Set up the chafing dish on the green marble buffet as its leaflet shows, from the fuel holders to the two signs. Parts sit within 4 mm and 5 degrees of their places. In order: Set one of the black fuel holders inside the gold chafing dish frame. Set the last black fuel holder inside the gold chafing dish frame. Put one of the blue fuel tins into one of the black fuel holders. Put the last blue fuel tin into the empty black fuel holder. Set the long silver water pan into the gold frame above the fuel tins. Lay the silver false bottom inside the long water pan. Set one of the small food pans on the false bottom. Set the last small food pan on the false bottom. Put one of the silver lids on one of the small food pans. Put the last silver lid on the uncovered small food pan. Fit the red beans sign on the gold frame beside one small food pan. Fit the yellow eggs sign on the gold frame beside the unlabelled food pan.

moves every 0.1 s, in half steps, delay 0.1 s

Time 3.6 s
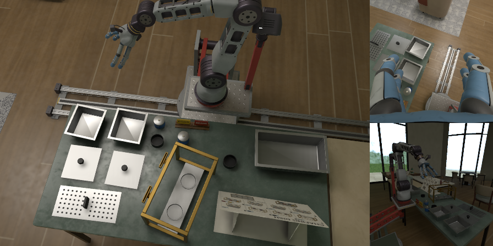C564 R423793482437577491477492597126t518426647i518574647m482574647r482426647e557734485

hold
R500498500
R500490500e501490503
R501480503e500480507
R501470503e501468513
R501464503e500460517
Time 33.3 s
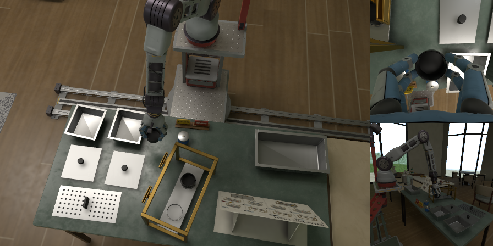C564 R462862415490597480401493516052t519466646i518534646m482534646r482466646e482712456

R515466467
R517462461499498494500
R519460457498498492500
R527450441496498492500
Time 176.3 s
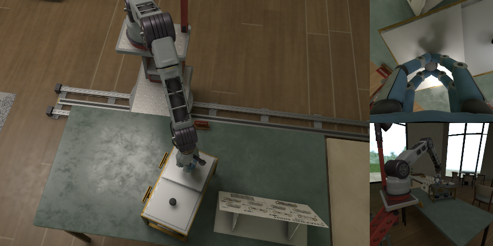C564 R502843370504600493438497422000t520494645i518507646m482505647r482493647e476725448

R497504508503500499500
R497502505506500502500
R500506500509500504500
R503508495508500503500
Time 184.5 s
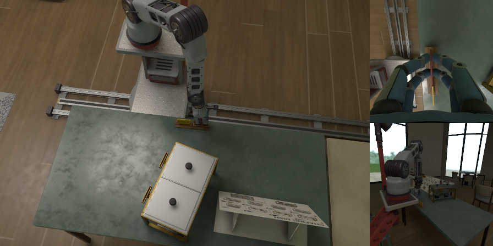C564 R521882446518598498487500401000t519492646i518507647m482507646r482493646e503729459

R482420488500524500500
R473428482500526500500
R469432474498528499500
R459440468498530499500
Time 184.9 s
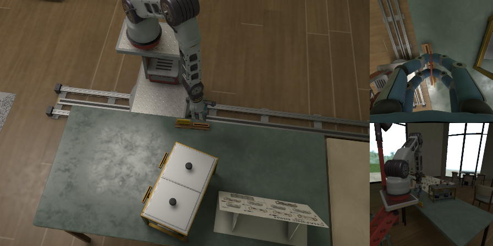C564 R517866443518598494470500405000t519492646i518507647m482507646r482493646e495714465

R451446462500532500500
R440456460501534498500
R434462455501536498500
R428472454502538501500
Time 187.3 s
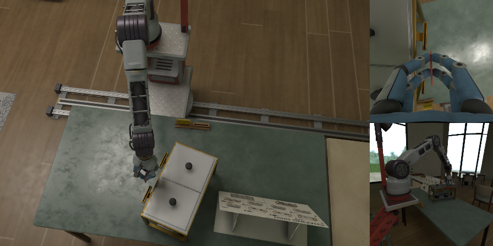C564 R457843359494598483406500533000t519492646i518507647m482507646r482493646e456723446

R490514457498512499500
R496512481
R498506492499502502500
hold
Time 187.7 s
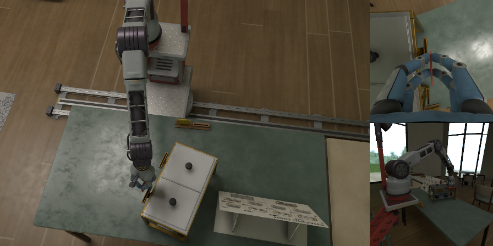C564 R455845351493598483408500540000t519492646i518507647m482507646r482493646e455731441

hold
hold
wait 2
R504502493504500498500
R511504488511500495500
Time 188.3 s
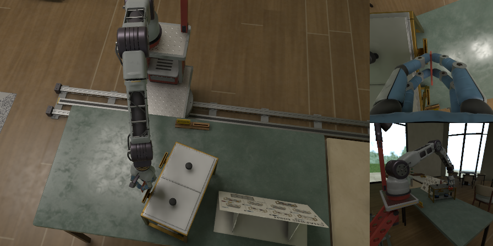C564 R455845351492598483408500540000t519492646i518507647m482507646r482493646e455731440

R511506483513500495500
R510504485513500495500
R504504486511500495500
R502506489511500495500
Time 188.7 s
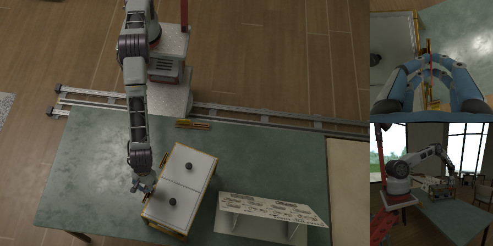C564 R457846348496599491408500540000t519492646i518507647m482507646r482493646e455738437

R499508490
R498508489
R496508488
R495506487
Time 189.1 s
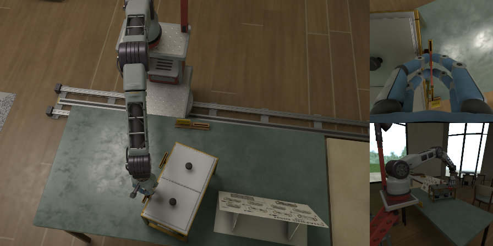C564 R458847346498600496408500540000t519492646i518507647m482507646r482493646e455745435

R496506485i500477488r500521489
R496506485
R496504485
R495504487
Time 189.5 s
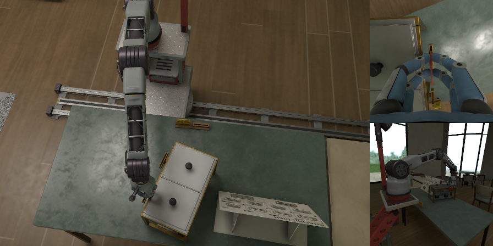C564 R457848343498600496408500540000t519492646i518507647m482507646r482493646e454749433

hold
R501500496
R501498498
hold
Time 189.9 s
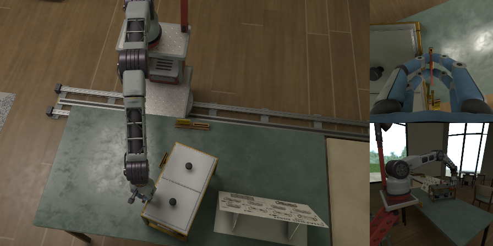C564 R456849342498600496408500540000t519492646i518507647m482507646r482493646e454752432

hold
R498500496
R496498492
R496500495497500501500
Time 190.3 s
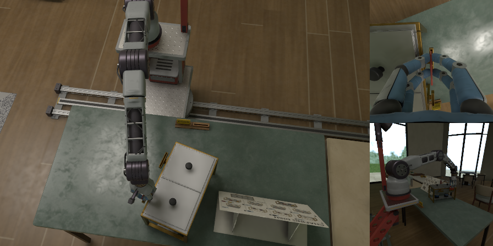C564 R456849341498600496408500540000t519492646i518507647m482507646r482493646e454752432

R500502500493500503500
R502504504488500507500
R504506508486500507500
R503508509484500506500
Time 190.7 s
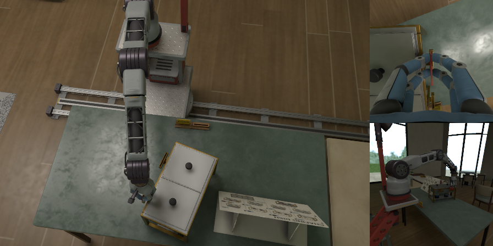C564 R456849341496600492408500540000t519492646i518507647m482507646r482493646e454749433

R502510508487500505500
R503512507
R503510502
hold
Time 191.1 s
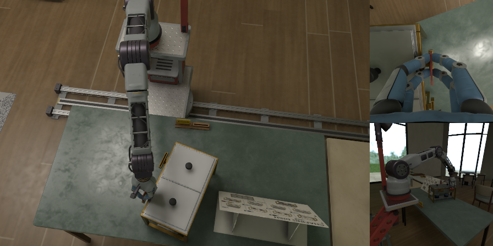C564 R456851342492598483408500540000t519492646i518507647m482507646r482493646e456743435

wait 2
Rt500508496i500488495m500489495r500511495
R499500502t499500500i500499500m500499500r500501500
Rt500499500i500501500m500501500r500499500
R500500500
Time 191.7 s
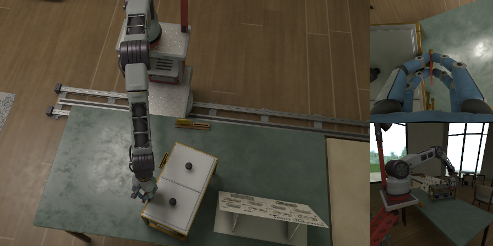C564 R456851342492598483408500540001t518491647i518508647m482508647r482491647e456743435

Rt500500499i500500499m500501499r500500499
Rt500499500i500501500r500499500
R500498500t500495500i500505500m500505500r500495500
Rt500494500i500507499r500494500
R500496500t500497500i500505500r500496500
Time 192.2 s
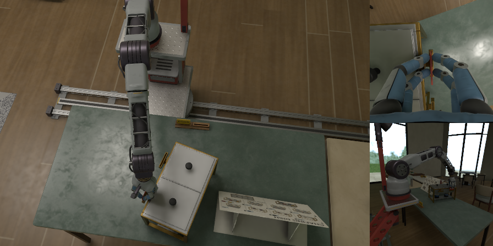C564 R456851342492598483408500540005t518489647i518510647m482510646r482489646e456743435

R500496500i500502500
hold
hold
hold
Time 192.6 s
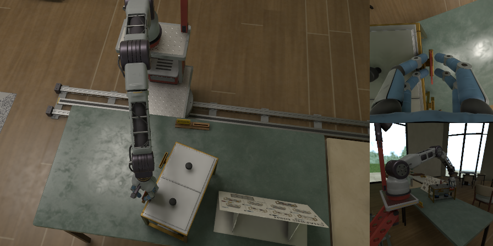C564 R456850342492598483408500540013t518486647i518514647m482514646r482486646e456743435

R500480500
R502458504t500498500i500502500m500502500r500498500
R508440524500490500500t500496500i500504500m500504500r500496500
R517442550500480500500t500498500i500502500m500502500r500498500
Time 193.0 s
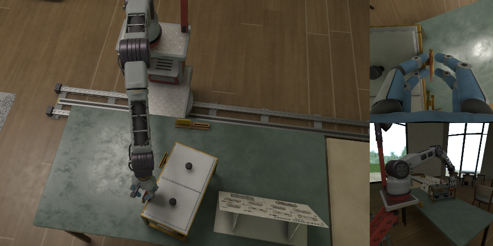C564 R456847342492598483408500540013t518485647i518515647m482514646r482485646e456740436

R526458576500470500500t500497500i500503500m500503500r500497500
R532484592500464500500
R532502596501462498500m500502500
R532508592501462498500
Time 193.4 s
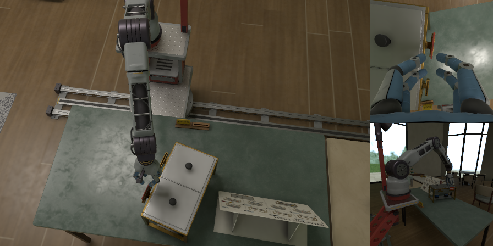C564 R461839356496598481403500522020t518482647i518518647m482518646r482482646e457723445

R530512585500462500500
R529516582502462501500
R524516579502462501500
R524516576502460501500
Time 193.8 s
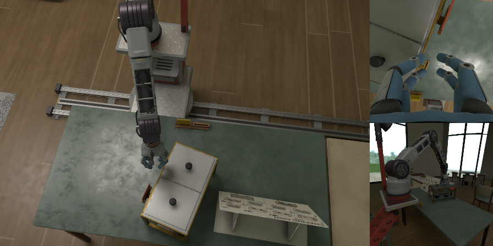C564 R468841374501598481400500495021t518481647i518519647m482519646r482481646e459713453

R522514575502460501500
R521516572501462503500
R517516572501462503500
R512516571501462506500
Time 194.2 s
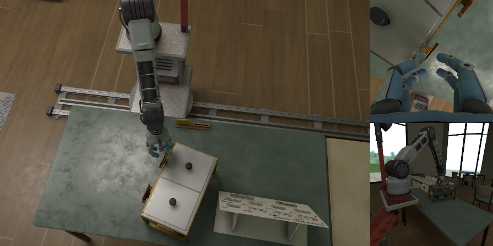C564 R472844389505598482405499468021t518481647i518519647m482519646r482481646e461708458

R509516569502462508500
R507516568501464510500
R504514565501464510500
R505516564501464510500
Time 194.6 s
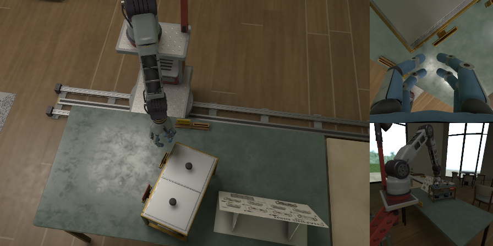C564 R475847403504599484417495445021t518481647i518519647m482519646r482481646e463704462

R507516558498462511500
R509514554496462509500
R518514553496464507500
R526518551495466504500
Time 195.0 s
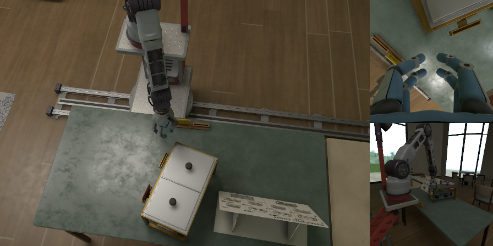C564 R476850415502599483435488425021t518481647i518519647m482519646r482481646e466702465

R524516540494472501500
R519512529498482499500
R514510522498488499500
R517512521499490497500
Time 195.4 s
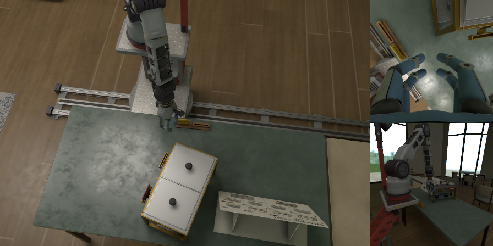C564 R480853423504598481451485414021t518481647i518519647m482519646r482481646e469702466

R517512521501490498500
R517510521501488498500
R522514529503484495500
R536528553507478493500
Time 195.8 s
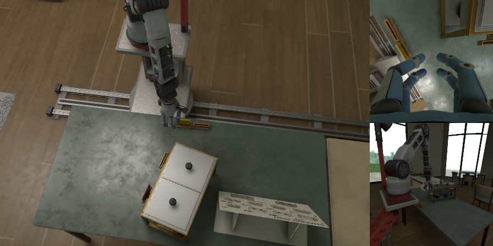C564 R484855428507598481458486411021t518481647i518519647m482519646r482481646e471703466

R547542573511470491500
R547552580516468491500
R539558572514470493500
R528560555512476496500
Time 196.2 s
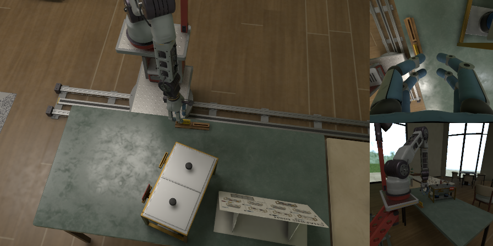C564 R492862440515598489474493404022t518481647i518519647m482519646r482481646e477707463

R519554537508480498500
R512544518506486499500
R507530507501492498500
hold
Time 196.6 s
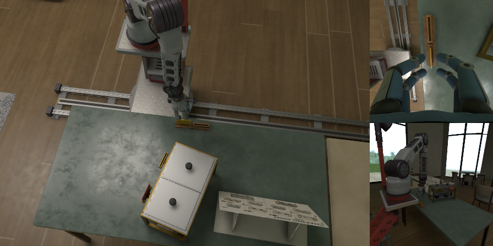C564 R497873449517599498488500401022t518481647i518519647m482519646r482481646e483716457

R500504500
hold
R500500500
hold
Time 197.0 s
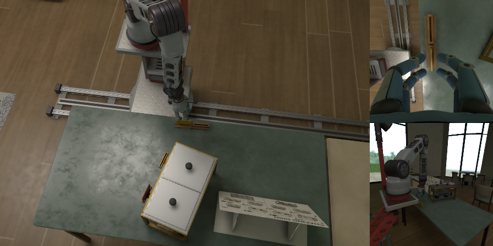C564 R497874449518598498490500401022t518481647i518519647m482519646r482481646e484718456

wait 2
R500520500
R503540499
R503558499
R504560498
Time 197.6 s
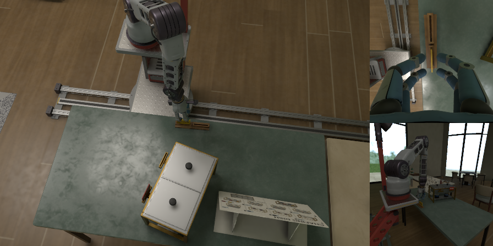C564 R497878449518598498490500401022t518481647i518519647m482519646r482481646e485722453

R504554498
R503542499
R502522501
hold
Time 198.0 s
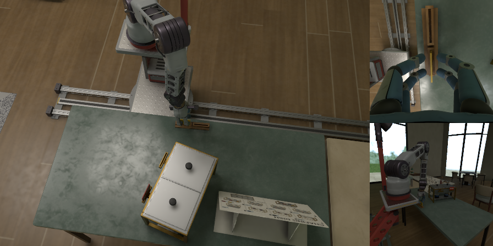C564 R498889449518598498490500401022t518481647i518519647m482519646r482481646e488732448

hold
Rt500502500i500498500m500499500r500501500
Rt500505500i500494500m500495500r500504500
Rt500505500
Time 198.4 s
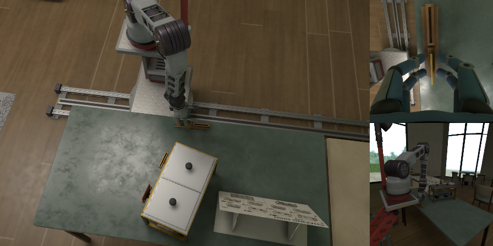C564 R498890449518598498490500401020t518482647i518518647m482518646r482482646e489733448

Rt500505500i500494500m500495500r500504500
Rt500505500i500494500m500495500r500504500
R500502500t500505500i500494500m500495500r500504500
Rt500505500i500494500m500495500r500505500
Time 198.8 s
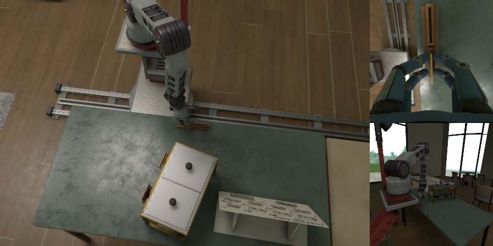C564 R498890449518598498490500401006t518489647i518511647m482512647r482487646e488733448

Rt500505500i500494499m500495500r500505500
Rt500500499i500499499m500495500r500505500
R500500500t500499499m500495500r500505500
Rt500505498i500493497m500495498r500504498
